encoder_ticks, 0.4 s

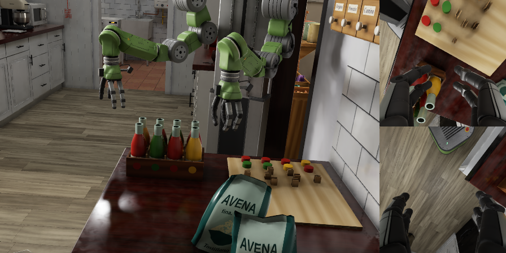R joints 24 -31 82 57 127 139 42, 418 -350 164, 0 0 -100, 49 87 0, 126, tips 18 -74 147, 18 74 147, -18 74 147, -18 -74 147. L joints -3 -20 77 57 119 149 -5, 480 179 192, 1 0 -100, 60 80 0, 44, tips 19 30 147, 18 -30 147, -18 -30 147, -18 30 147. Torso joints 838. Base. Camera 1609 632 604, -84 -43 -33, -48 88 6
2326,1699,2981,2699,3490,3630,2522,126,18,-74,147,18,74,147,-18,74,147,-18,-74,147,2018,1822,2923,2693,3398,3748,1987,44,19,30,147,18,-30,147,-18,-30,147,-18,30,147,838,0,0,2048

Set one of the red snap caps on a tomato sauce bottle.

2326,1693,2999,2687,3491,3629,2524,126,18,-74,147,18,74,147,-18,74,147,-18,-74,147,2089,1748,2869,2792,3441,3689,2158,44,19,30,147,18,-30,147,-18,-30,147,-18,30,146,835,0,0,2048
